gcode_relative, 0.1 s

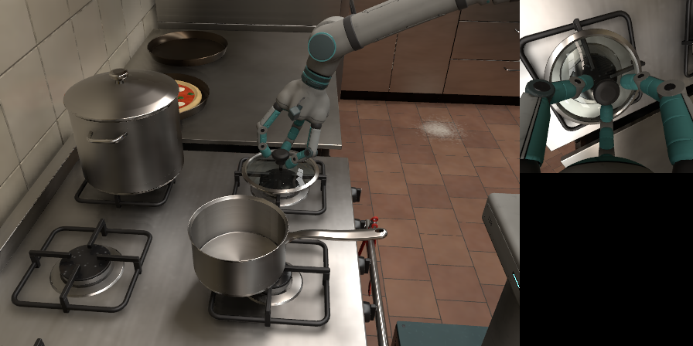R 621 -121 975, 35 9 -93, 68 -71 18, 47, tips 0 -32 179, 29 17 179, -29 18 179. Camera 586 863 1604, 7 -82 -57, -100 -8 0

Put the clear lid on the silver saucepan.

G91 G1 X0.0 Y0.0 Z0.0 A0.0 B0.0 C0.0 S37.8
M100 (thumb) 0.0 1.2 -0.2
M100 (index) -1.0 -0.8 0.2
M100 (middle) 1.1 -0.8 0.1
